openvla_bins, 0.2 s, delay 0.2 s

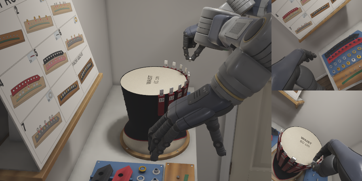R 189 -118 1091, -14 87 48, -97 -22 11, 0, tips 15 37 124, 17 54 125, 6 45 62, -10 42 56, -22 42 51. L 96 107 576, 5 89 46, 99 2 -15, 96, tips 15 12 123, 21 -106 124, 4 -106 125, -13 -107 122, -28 -104 102. Base. Camera 728, -5 -89 -46

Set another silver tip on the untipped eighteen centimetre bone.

128 132 130 127 127 128 0 128 128 128 128 128 128 128 128 128 128 128 128 128 128 128 128 128 128 128 128 128 255 128 128 128 128 128 128 128 128 128 128 128 128 128 128 128 128 128 128
